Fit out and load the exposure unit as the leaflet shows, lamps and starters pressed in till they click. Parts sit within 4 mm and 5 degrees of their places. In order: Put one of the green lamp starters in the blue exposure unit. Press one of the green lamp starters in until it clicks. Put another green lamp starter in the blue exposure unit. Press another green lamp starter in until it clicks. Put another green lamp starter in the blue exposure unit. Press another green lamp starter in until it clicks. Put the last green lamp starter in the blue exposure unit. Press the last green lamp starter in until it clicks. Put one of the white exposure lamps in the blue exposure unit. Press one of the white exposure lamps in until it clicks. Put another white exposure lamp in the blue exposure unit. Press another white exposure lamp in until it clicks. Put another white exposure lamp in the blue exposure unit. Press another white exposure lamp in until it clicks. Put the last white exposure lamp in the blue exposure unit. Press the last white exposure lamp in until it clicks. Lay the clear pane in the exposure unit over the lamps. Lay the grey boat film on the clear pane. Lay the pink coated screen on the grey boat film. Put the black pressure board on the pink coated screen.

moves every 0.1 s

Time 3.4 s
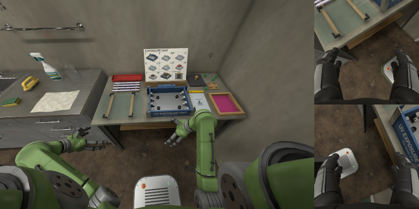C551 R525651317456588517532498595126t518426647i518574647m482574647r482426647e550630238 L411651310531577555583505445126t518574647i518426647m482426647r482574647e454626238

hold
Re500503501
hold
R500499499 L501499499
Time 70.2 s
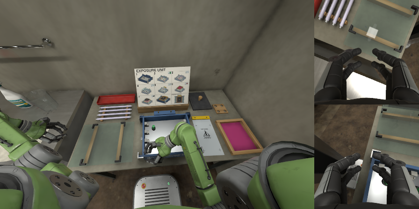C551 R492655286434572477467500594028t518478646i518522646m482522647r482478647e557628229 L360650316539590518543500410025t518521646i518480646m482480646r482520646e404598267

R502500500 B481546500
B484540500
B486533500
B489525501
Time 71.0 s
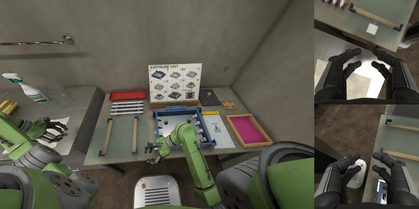C551 R493656286434572478467499594028t518478646i518522646m482522647r482478647e558628229 L361650316539590519543500410025t518521646i518480646m482480646r482520646e405598267

hold
hold
hold
hold
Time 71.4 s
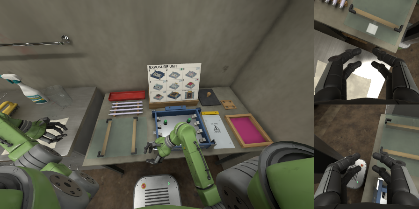C551 R492656285434572477467500594028t518478646i518522646m482522647r482478647e556628228 L360650315538590518543500410025t518521646i518480646m482480646r482520646e403598266

hold
hold
hold
hold
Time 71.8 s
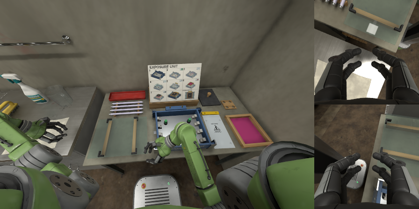C551 R492656286434572477467500594028t518478646i518522646m482522647r482478647e557628228 L360650316538590518543500410025t518521646i518480646m482480646r482520646e403598266

R501499507500501500500t500495500i500505500m500505500r500495500 L507501503500501501500
R501499516500502500500t500489500i500511500m500511500r500490500 L514503509501501503500
R503499532500505501500t500485500i500515500m500516500r500485500 L526507519502503505500
R505498545500507501500t500488500i500513500r500487500 L536509527502504506500
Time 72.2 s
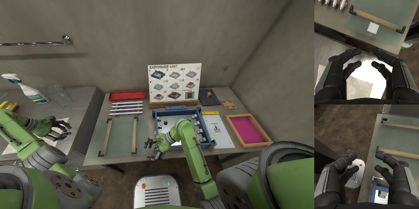C551 R492655293433571479470500596048t518468646i518531647m482531647r482469647e555628234 L366652320535592519541503409025t518521646i518480646m482480646r482520646e409602267

R505497553500507501500i500508500r500492500 L543510532502504507500
R505498554500508501500 L545511533502505508500
R507497554501508501500 L545512533502505508500
R510497551501508501500e497499522 L544512532503505508500e527522505
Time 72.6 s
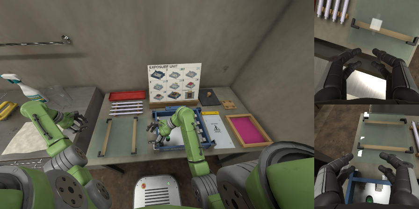C551 R494655316430570486481500598062t518461646i518539647m482538647r482461647e550629250 L383657334526595519534509406025t518521646i518480646m482480646r482520646e422610268

R518497544501509501500e499496516 L544512532503505508500e525521505
R528498537500509500500 L545511532503505507500
R539497531500508501500 L545511532503505507500
R548498525500508501500 L544511533503505508500
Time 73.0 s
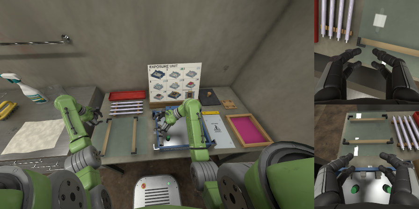C551 R505653333428569495492500600062t518461646i518539647m482539647r482461647e551625261 L402661348516596521525516405025t518521646i518480646m482480646r482520646e432617271

R552498521501508501500 L545512533503504508500
R553497519501508500500 L544512532503504508500
R554497518501508500500 L544513532503505508500
R553498518500508500500 L543515532503505508500
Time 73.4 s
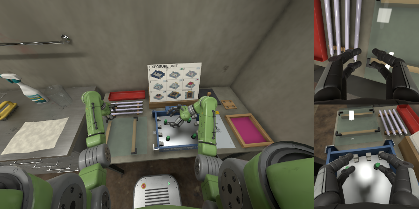C551 R527652342427568504504499600062t518461646i518539647m482539647r482461647e555622266 L420667362506597523517522404025t518521646i518480646m482480646r482520646e440620275

R553498518500508501500 L540518530503504507500
R553498519500508501500 L535520526503504506500
R553498519501508500500 L526516518503503504500
R552498518501508500500 L516510511502502502500
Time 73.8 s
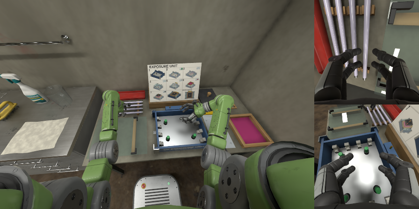C551 R549651350426566512516499599062t518461646i518539647m482539647r482461647e563619273 L434675373498596526509526404025t518521646i518480646m482480646r482520646e446622280

R552497518500508500500 L507505504501501501500
R552497518500508500500
R552497519500508500500 L500499499501500500500
R552497519501508500500
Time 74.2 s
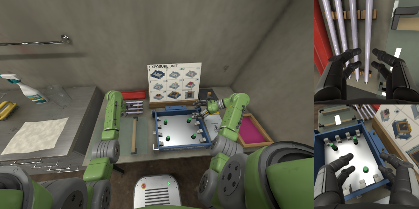C551 R572650359427565520527500596062t518461646i518539647m482539647r482461647e575614282 L436676375497596527508527404025t518521646i518480646m482480646r482520646e447622281

R552497519501508500500
R552497519500508500500
R550497519500508500500 L499500499
R546497517501508500500
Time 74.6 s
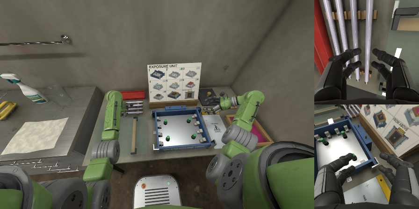C551 R594649367428564528537501593062t518461646i518539647m482539647r482461647e589607291 L436676375497596528508528404025t518521646i518480646m482480646r482520646e446622281

R534498512501506499500
R521498508500504499500
R508498504500503499500
hold
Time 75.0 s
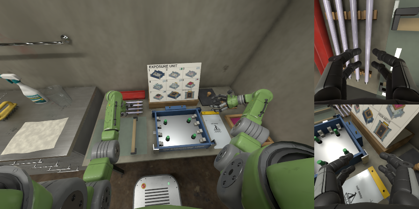C551 R605649372430564533543501590062t518461646i518539647m482539647r482461647e596602295 L436676375497596527508528404025t518521646i518480646m482480646r482520646e446622281

R498500499
R499499499
hold
hold
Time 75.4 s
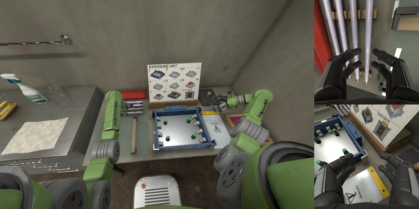C551 R605649372431564533543500590062t518461646i518539647m482539647r482461647e596603294 L436676375497596527508528404025t518521646i518480646m482480646r482520646e446622281

R498498499 L499499499
R497498499 L498499499
hold
hold
